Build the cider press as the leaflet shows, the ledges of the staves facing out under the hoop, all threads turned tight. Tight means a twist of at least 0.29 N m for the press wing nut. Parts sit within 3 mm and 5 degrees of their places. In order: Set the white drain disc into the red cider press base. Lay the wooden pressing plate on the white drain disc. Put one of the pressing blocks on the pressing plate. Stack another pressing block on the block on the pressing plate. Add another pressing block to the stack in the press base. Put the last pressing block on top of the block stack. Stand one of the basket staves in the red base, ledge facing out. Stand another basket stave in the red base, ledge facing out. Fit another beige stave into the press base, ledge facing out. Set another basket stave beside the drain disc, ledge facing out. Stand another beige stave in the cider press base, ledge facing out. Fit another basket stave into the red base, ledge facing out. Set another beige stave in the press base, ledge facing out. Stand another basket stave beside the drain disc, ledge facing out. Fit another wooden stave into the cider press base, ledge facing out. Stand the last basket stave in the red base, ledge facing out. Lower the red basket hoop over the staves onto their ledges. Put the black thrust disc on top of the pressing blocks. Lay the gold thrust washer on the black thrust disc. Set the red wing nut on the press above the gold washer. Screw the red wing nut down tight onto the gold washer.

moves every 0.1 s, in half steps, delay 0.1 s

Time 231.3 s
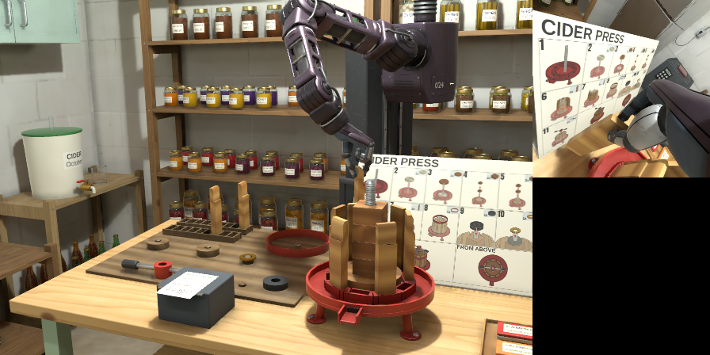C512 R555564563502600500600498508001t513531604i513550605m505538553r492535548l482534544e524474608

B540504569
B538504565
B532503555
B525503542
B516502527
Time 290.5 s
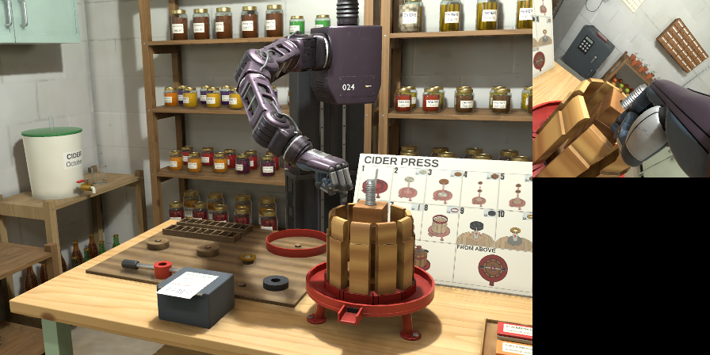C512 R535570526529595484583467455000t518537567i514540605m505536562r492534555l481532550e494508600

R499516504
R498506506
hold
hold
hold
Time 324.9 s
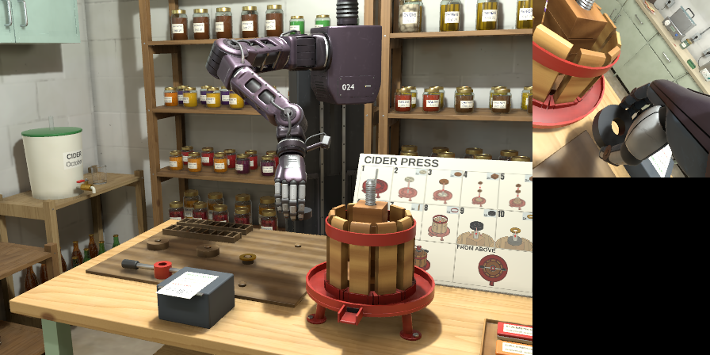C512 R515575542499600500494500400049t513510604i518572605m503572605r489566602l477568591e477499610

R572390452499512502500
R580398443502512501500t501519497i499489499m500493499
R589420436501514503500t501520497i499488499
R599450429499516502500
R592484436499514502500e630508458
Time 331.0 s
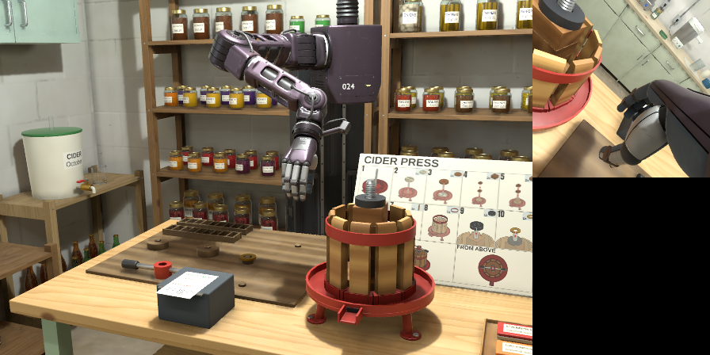C512 R517572553499600500463499407050t513510605i518573606m504571605r489572602l478571593e477497610

R434580579500508500500
R435580577500508500500e456542550
R437580578500508500500t500499500
R436580580500508500500
R437578578500508500500
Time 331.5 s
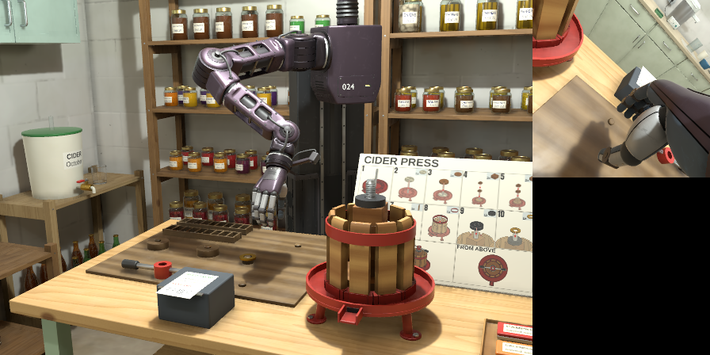C512 R501593572499600500457500410053t513507605i518572606m503572605r489572602l477575592e465507621

R439578575500508500500
R447574563501506498500
R462564544500504500500
R478546526
R495522511500502500500
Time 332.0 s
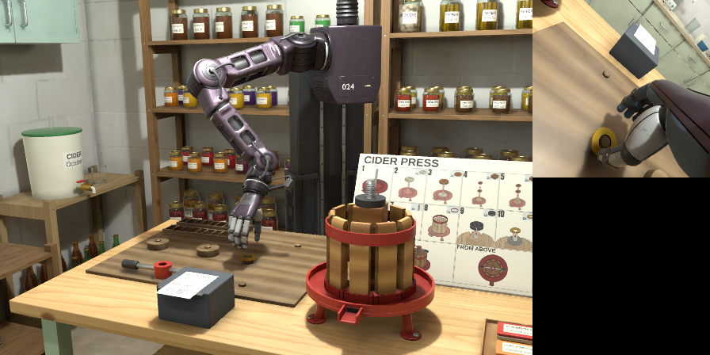C512 R486612588500600500452500412053t513507605i518572606m503572605r489572602l477575592e461514628

hold
hold
hold
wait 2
R502498497
hold
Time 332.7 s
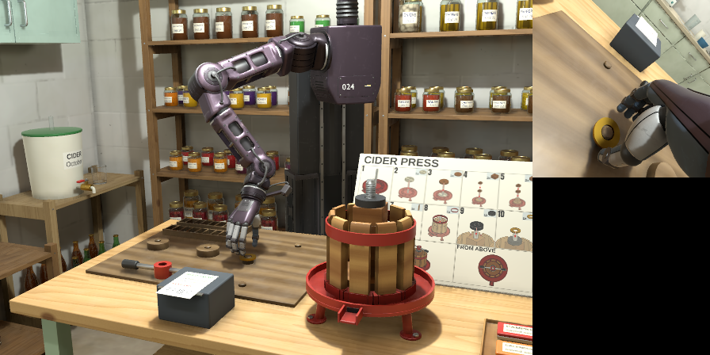C512 R486614590500600500451500413053t513507605i518572606m503572605r489572602l477575592e462516628

hold
hold
R502512501
R502524501
R502530501
R502524501
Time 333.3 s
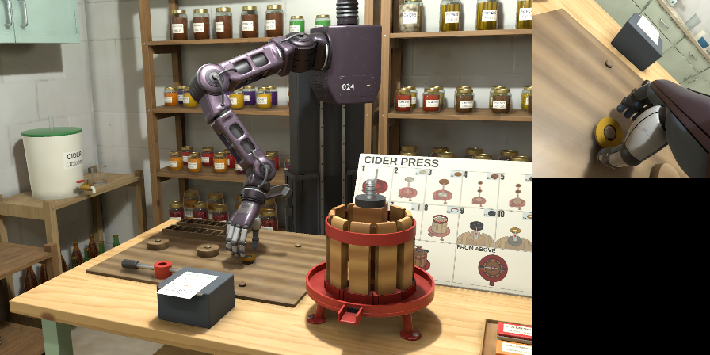C512 R486617589500600500451500413053t513507605i518572606m503572605r489572602l477575592e463517627

R502514501
hold
hold
Rt500506500i500496500m500494500r500494500l500495500
Rt500510500i500490500m500489500r500490500l500488500
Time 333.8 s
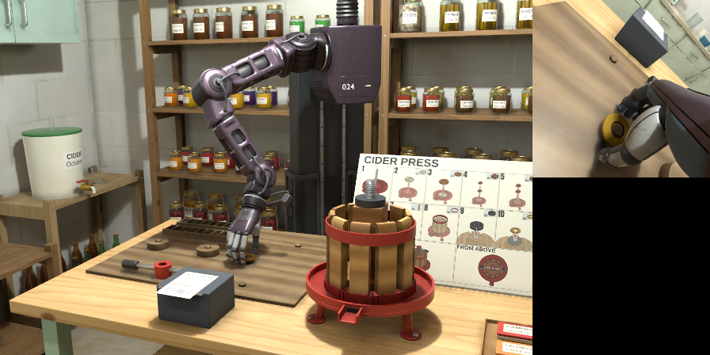C512 R486620589500600500451500413053t513507605i518572606m503572605r489572602l477575592e465520626

Rt500504500i500490500m500495500r500495500
Rt500504500i500495500m500495500r500495500l500497500
Ri500498499r500495500l500496500
Rt501510499i500495499m500496499r500493500l500495500
Rt501510498
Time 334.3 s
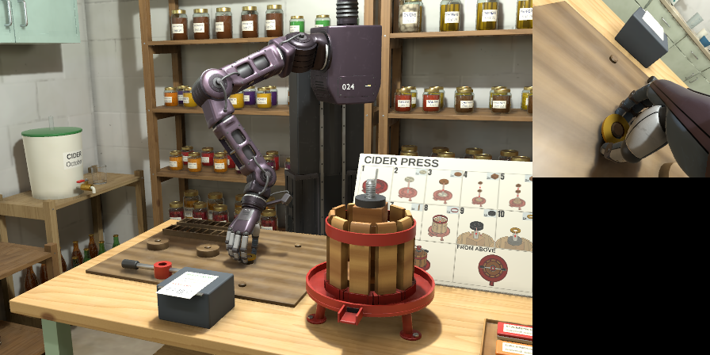C512 R486620589500600500451500413037t513514605i518563605m503563606r489562602l477563592e465520626

Rt501511498i500494499m500497499
R500498500t500511498i499493499m500496499
R500484500
R502468501t500512498i499491499m501493499r500498500l500498500
R502460501m501494499
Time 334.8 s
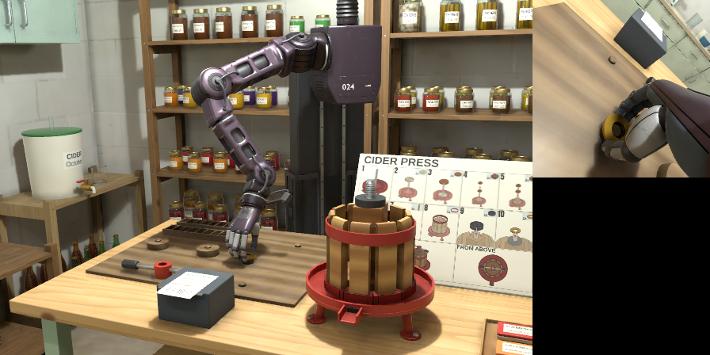C512 R486618589500600500451500413034t513516604i517562605m503563605r489558602l476559592e464519626

R502464501t500510498i500493499r500498500
R502478501t500508499i500495499m500496499
Rt500506499i500496499m500497499
Rt500504499i500497499
hold
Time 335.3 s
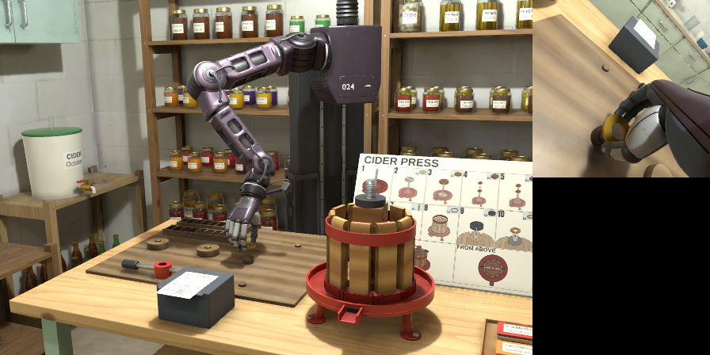C512 R486613589500600500451500413034t513515605i518561606m503562606r490556602l476558592e461515629

Rt500504500i500498500
R510490492500498500500t500508499i500497499
R524472475t501512498i500495499m500496499
R542448454500496500500
R557430435500494500500t500510498
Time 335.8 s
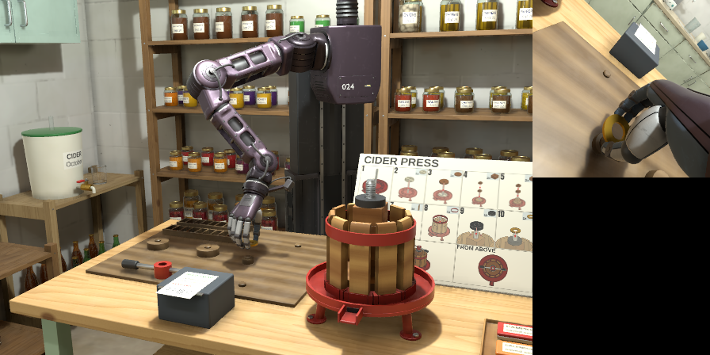C512 R488609586500600500452500412034t513515604i518561605m503562605r490556602l476558592e461514628

R568420425500492500500t500509499
R570416422500490500500t500508499
R572414423499490502500i499496500e529474459
R569414423499492502500t500507499e534468455
R570414422500492500500m501497499
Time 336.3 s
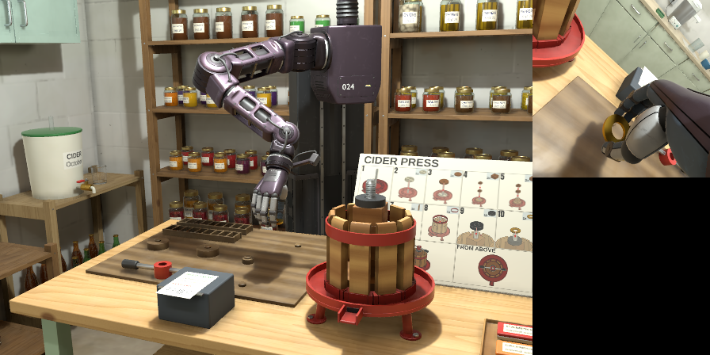C512 R505589567500600500459500409034t512515604i518561605m503562605r490556602l476558592e466509621

R570416422500492500500t500505499i500497499
R570414422500492500500t500504500
R570412422499492502500t500504500i500498500m500498500
R570412422499492502500t501507500i500497500m500497500e557464456
R571414424498492499500t501511498i499496499m500496499e563466455
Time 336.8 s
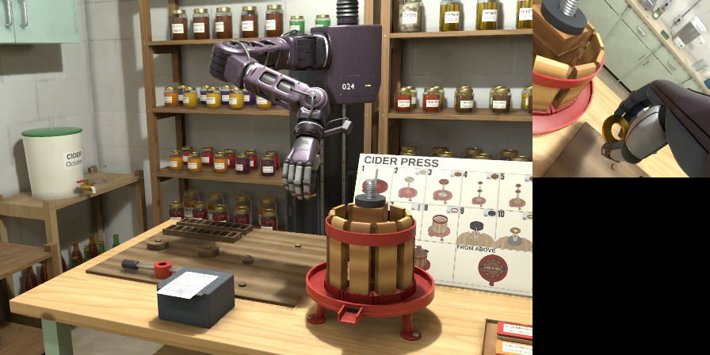C512 R522568547499600500465500406035t512514605i518561606m504562605r490556602l476558592e477502609

R572416423498492499500t501508499m500496499e568466461
R571418420500490500500t500506499i499497499m500497499e577470462
R574432417499490502500t500504499e592478462
R581452412497490501500t500503499i500498500e612494461
R571486424497492501500t500504499e609508468
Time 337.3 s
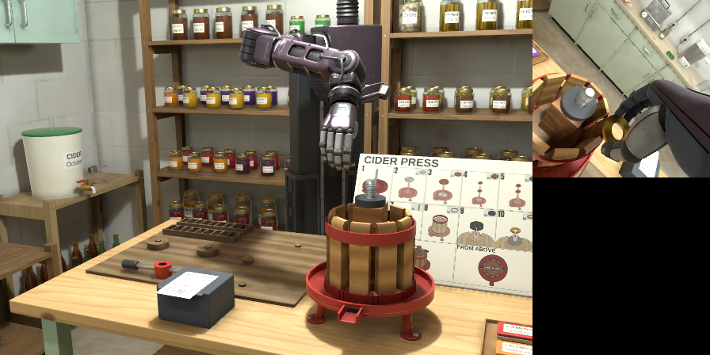C512 R539549527499600501473500404035t513514604i517561605m503562605r490556602l476558592e496494599

R550518449t500509499i500496500m500497499
R524530475497498501500t501513498i500494499m500496499
R508522491t501515498i500493499m500495499
R501510498t500511498i500494499
Rt500508499i500495499m501496499
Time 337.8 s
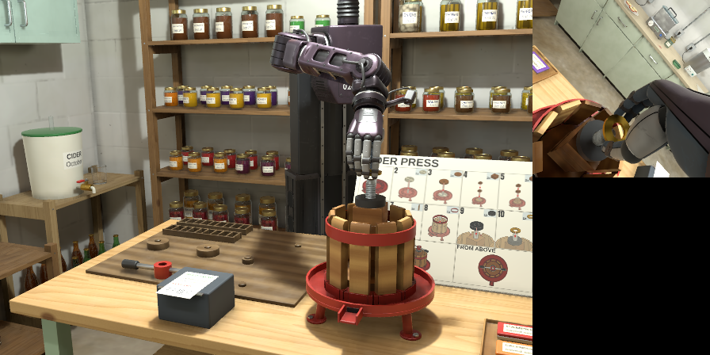C512 R548552517499600500476500403033t513516604i518561605m503562606r489556602l476558592e514497595

Rt500506499i499496499
Rt500504499i499497499m500497499
Rt500504500i499498500
Rt500504500i500499500
Rt500508499i500497500m501496499
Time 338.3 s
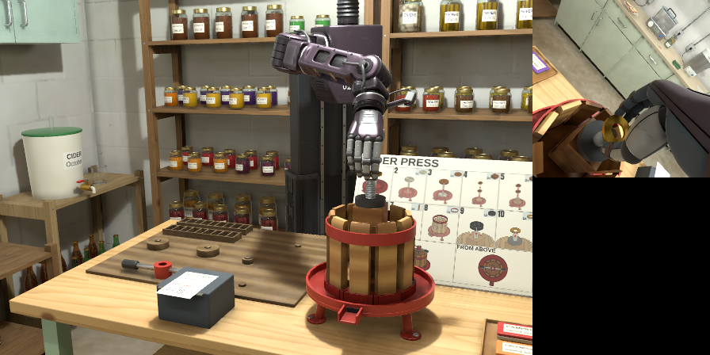C512 R549553517499600500476499403035t513514604i517561605m503562605r489556602l476558592e515498594

Rm501497499
R501496506t500506499
Rt499504499i500498499
Rt499503500m500497500
Ri500499500
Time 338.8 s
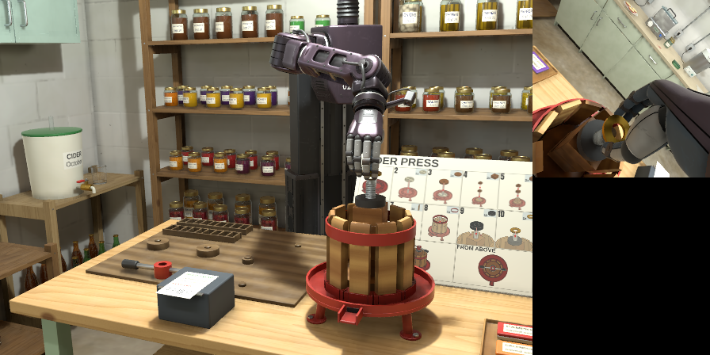C512 R548553517499600499476499403035t512514604i518561605m504562605r489556602l476558592e514498595

Rt501508499i500497500m500497499
R502500504t501511499i500496500m500496499
R502508501503500499500t501508499
R502518501t500505499i499498499m500497499
R502522501t500504499
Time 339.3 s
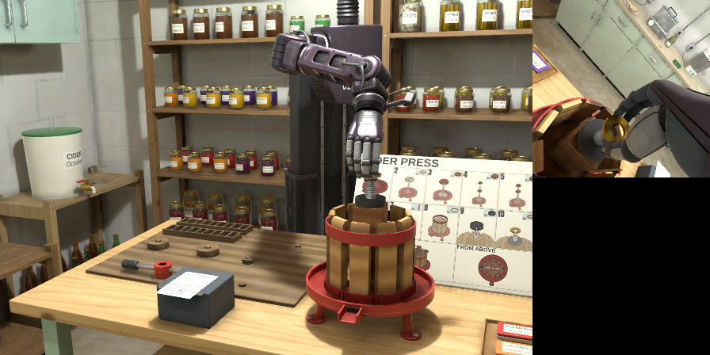C512 R548554517500600501476500403034t513515605i518561606m503562606r489556602l476558592e515498594

R501524503t500503499
R501524503
R502524504t500509499i500497500m500497499
R502522504t501514498i500494500m500496499
R502520504t501518497i500492499m500494499
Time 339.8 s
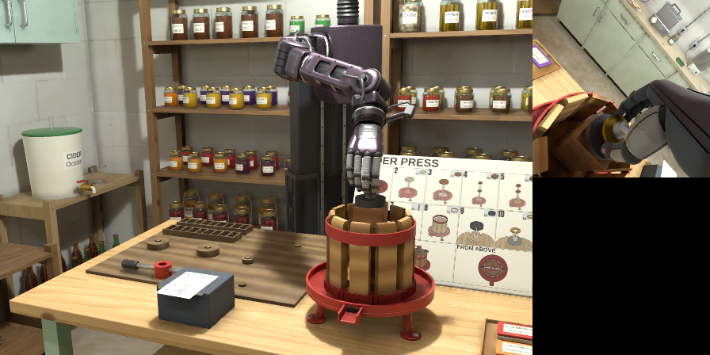C512 R548560517500600501476501403034t513515604i517561605m503562605r489556602l476558592e516502594

R501512503t501515497
Rt500510498i500494499m501495499
Rt500507499i500496499m501496499
Rt499505499i500497499
Rt499504499i499498499m500497499
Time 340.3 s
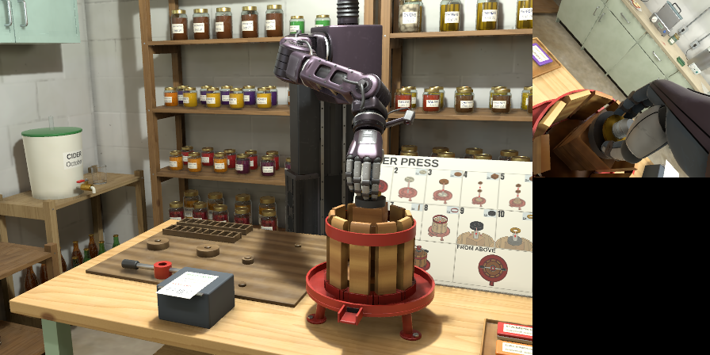C512 R548562517500600501476501403033t513516604i518561605m503562606r489556602l476558592e517503595

R503500502t500502500i500499500m500498500
Rt500501500i500500501m500500501
R502500504t500499500i500502500m500503500r500502500l500502500
Rt500497500i500504500m500505500r500505500l500505500
Rt500491500i500511500m500511500r500514500l500515500
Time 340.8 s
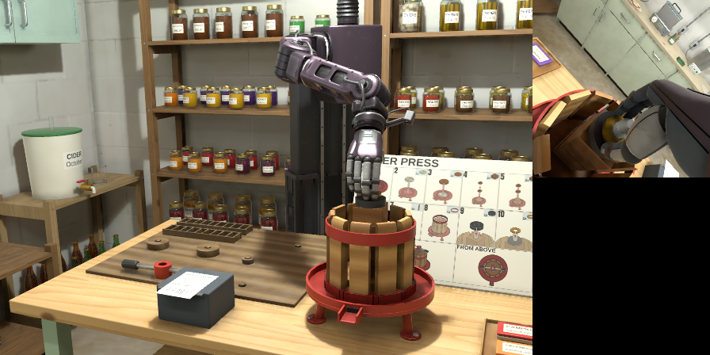C512 R549562517500600501476501403037t513514604i518562605m503563605r489557602l476559592e517504595

Rt500493500i500512500m500511500r500512500l501512500
Rt500496500i500510500m501510500r500511500
Ri500502500r500505500l500504499
R502484501i500498500m500499500
R502456504m500497500l500502500
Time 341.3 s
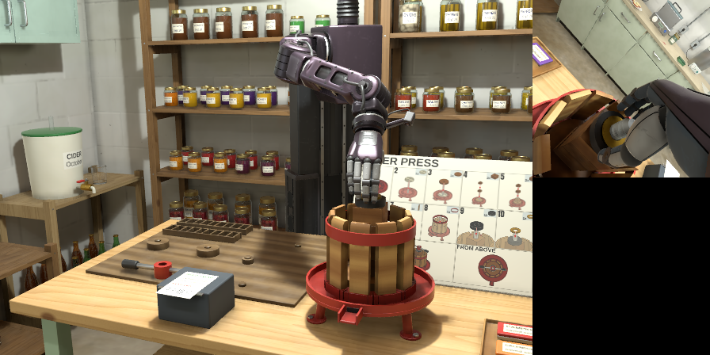C512 R548563517500600501476501403055t513507605i518574606m504576605r489572602l477573592e517504595

R488442504t500499500i500499500r500501500l500502500
R462450504m500499500
R426474504500502500500r500501500
R395500503500504500500e425492516
R377524508500504500500e416504522
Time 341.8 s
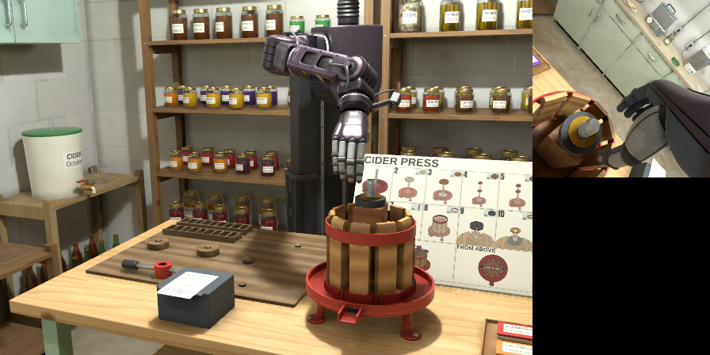C512 R539553517500600500475500403054t513506605i518572606m504573605r489573602l477575591e509499595

R377538513500504500500e421512525
R383546519500504500500
R385550523500504500500
R385556530
R387556534500504500500
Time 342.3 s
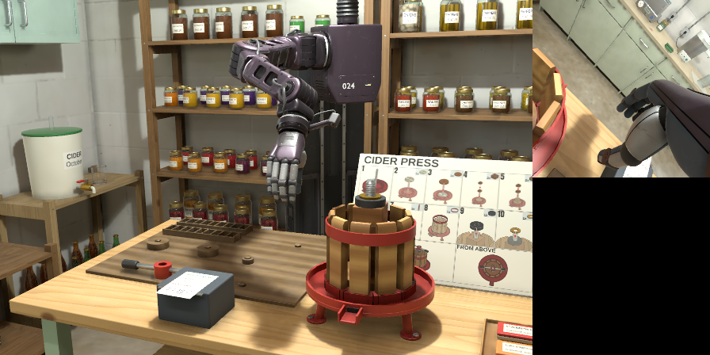C512 R508564520500600501472501404054t513506605i518572606m504573605r489573602l477575591e490502602

R387558541
R391558546500504500500
R394558553499504502500
R398556558499506502500e450512544
R401556564e454508541
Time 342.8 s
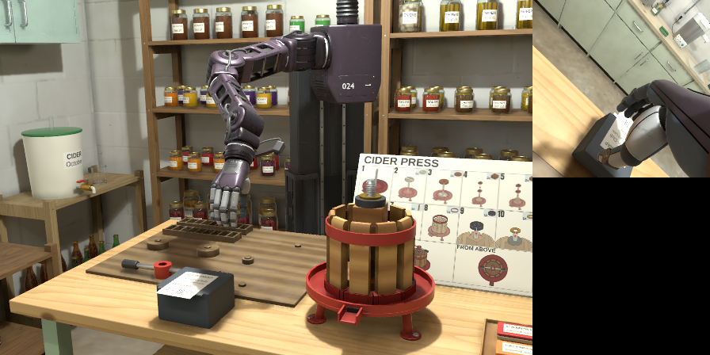C512 R480579530500600500469500405054t513506605i518572606m504573605r489573602l477575591e475508612

R402556570500504500500
R406556575498504499500
R411556578498504499500
R415554583500504500500
R419554588500504500500
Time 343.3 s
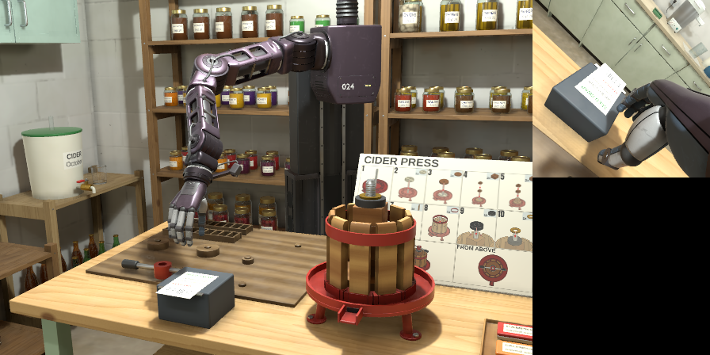C512 R457594548500600500465500406054t513506605i518572606m504573605r489573602l477575591e464510624

R422554590500504500500
R426556588500504500500
R438556577
R457554555500502500500
R479540532500502500500
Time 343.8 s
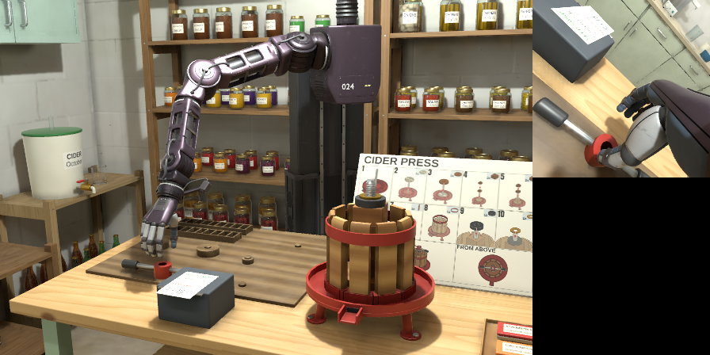C512 R438608568500600500463500407054t513506605i518572606m504573605r489573602l477575591e458514633

R494520513
hold
hold
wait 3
R506500502
hold
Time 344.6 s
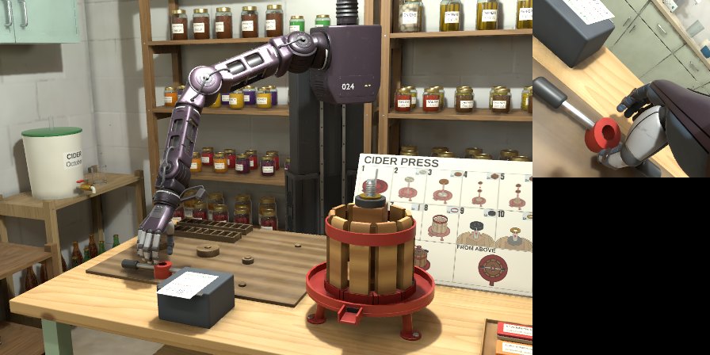C512 R436612570500600500462500407054t513506605i518572606m504573605r489573602l477575591e458518635

hold
hold
R502514501
R502528501
R502534501
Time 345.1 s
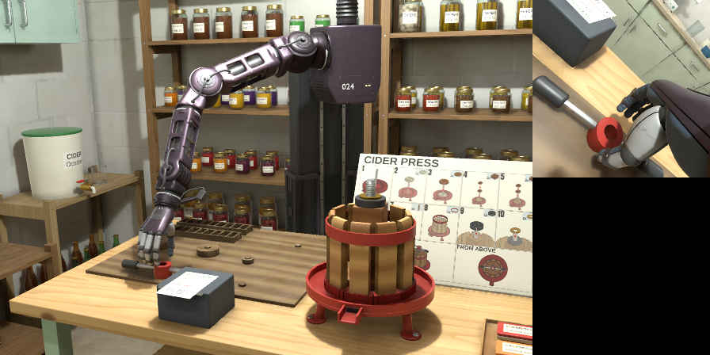C512 R436614570500600500462500407054t513506605i518572606m504573605r489573602l477575591e459519634

R502530501
R503518502
R503506502
hold
Rt500506500i500495500m500494500r500494500l500494500
Rt500512500i500489500m500488500r500488500l500487500
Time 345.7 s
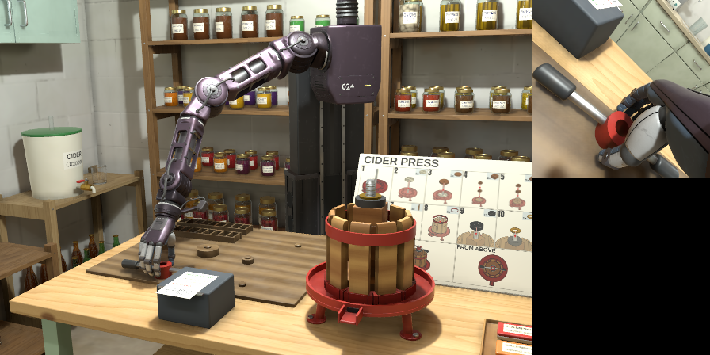C512 R436619570500600500462500407054t513506605i518572606m504573605r489573602l477575591e462525633

Rt500512500i500489500m500488500r500488500l500488500
Rt500504500i500498500m500499500r500495500l500495500
Rt501516497i499493499m500497499r500497500l500498500
Rt503530490i499486496m500493497
Rt504537486i499481495m500489497
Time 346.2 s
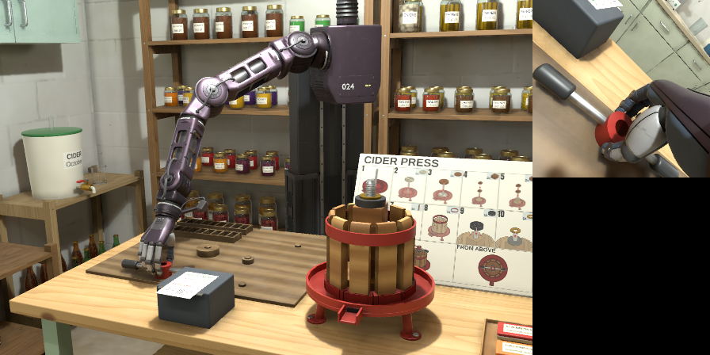C512 R436619570500600500462500407037t513515605i518564606m503564606r489561602l477563592e462525633

Rt503534487
R503496502t502531488i499479494m501486496r500497500l500497500
R502482504t501523493i499483496m501488497
R502466504t501522493
R501458503t501524493
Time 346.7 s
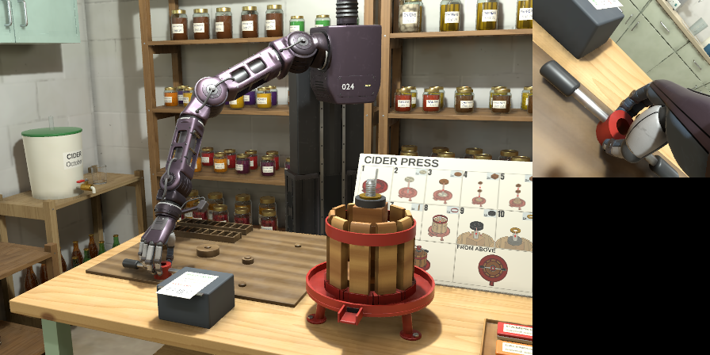C512 R436618570500600500462500407034t513518604i518564605m503565605r489558602l476560592e462524633

R503460502t501525492
R505472503
R505486503t501524493i500484497m501490498
hold
Rt500522494i499485497
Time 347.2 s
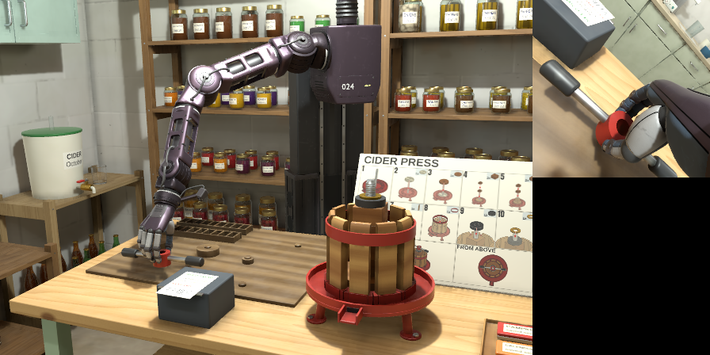C512 R436611570500600500462500407034t513517604i518564605m503564606r489557602l476559592e458518635

Rt500521494i499486497m500490497
R514484497500498500500t500518495i499488497m500491497
R534466489500492500500t501517496i499489498
R557446478500486500500
R581436467499482502500t501521495i499488498
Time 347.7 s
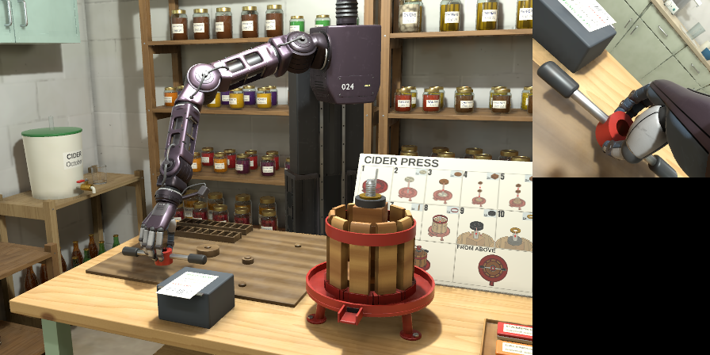C512 R438609569500600500464500407034t512516604i518563605m503564606r489557602l476559592e457516635

R598430459499478502500t501523494i499487497
R605428456500476500500t502525493i499486497m501491498
R604426454500476500500m501491497e504476483
R603428455500476500500t501524493
R604428454500476500500t501523494i499487497
